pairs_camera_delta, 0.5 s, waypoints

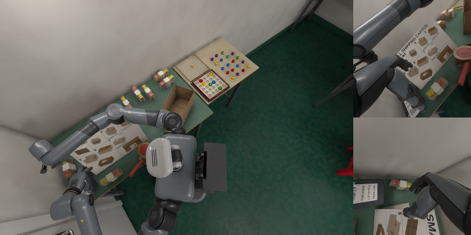R -638 242 925, 32 38 87, -95 9 31, 51, tips 17 13 124, 27 79 125, 6 82 124, -13 40 67. L -434 317 826, 2 40 92, 37 85 -37, 96, tips 16 12 122, 29 -106 124, 6 -107 125, -13 -40 67. Base. Camera 1968, -2 -40 -92

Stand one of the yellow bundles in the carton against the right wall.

R: position x=-74 y=+54 z=+84 rotation rx=+14.2 ry=-26.5 rz=-16.5 grip=-1 thumb thumb_x=+0 thumb_y=+0 thumb_z=+0 index index_x=+0 index_y=+0 index_z=+0 middle middle_x=+0 middle_y=-2 middle_z=+0 ring ring_x=+0 ring_y=+0 ring_z=-1 | L: position x=+0 y=-2 z=+1 rotation rx=-0.2 ry=+0.1 rz=-0.1 thumb thumb_x=+0 thumb_y=+0 thumb_z=+0 index index_x=+0 index_y=+0 index_z=+1 middle middle_x=+0 middle_y=+0 middle_z=+0 ring ring_x=+0 ring_y=+0 ring_z=+0 | base forward=+0 left=+0 turn_left=+0.0
